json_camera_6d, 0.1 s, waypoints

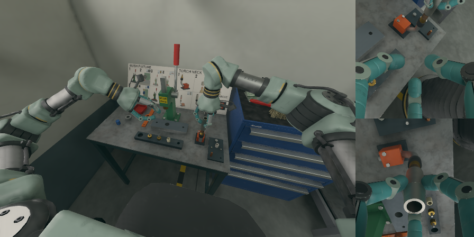R 127 18 557, 0 74 67, -83 38 -41, 20, tips 0 -18 145, 15 9 145, -16 9 145. L -96 -28 504, 77 41 50, 59 -14 -80, 29, tips 0 22 147, 20 -11 147, -20 -11 147. Base. Head 14 42. Camera 596, 0 -74 -67
{"right": {"position": [0.127, 0.018, 0.557], "rotation": [0.561, 0.559, -0.611, -0.828, 0.378, -0.415], "gripper": 0.020, "thumb": [0.000, -0.018, 0.145], "index": [0.015, 0.009, 0.145], "middle": [-0.016, 0.009, 0.145]}, "left": {"position": [-0.096, -0.028, 0.504], "rotation": [0.258, -0.902, 0.347, 0.589, -0.138, -0.796], "gripper": 0.029, "thumb": [0.000, 0.022, 0.147], "index": [0.020, -0.011, 0.147], "middle": [-0.020, -0.011, 0.147]}, "base": [0.000, 0.000, 0.000], "head": [0.245, 0.735]}

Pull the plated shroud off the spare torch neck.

{"right": {"position": [0.126, -0.008, 0.534], "rotation": [0.561, 0.561, -0.609, -0.828, 0.378, -0.415], "gripper": 0.005, "thumb": [0.000, -0.003, 0.137], "index": [-0.005, -0.002, 0.132], "middle": [0.006, -0.004, 0.131]}, "left": {"position": [-0.096, -0.028, 0.506], "rotation": [0.254, -0.903, 0.347, 0.586, -0.142, -0.798], "gripper": 0.030, "thumb": [0.000, 0.023, 0.147], "index": [0.020, -0.012, 0.147], "middle": [-0.020, -0.012, 0.147]}, "base": [0.000, 0.000, 0.000], "head": [0.235, 0.734]}
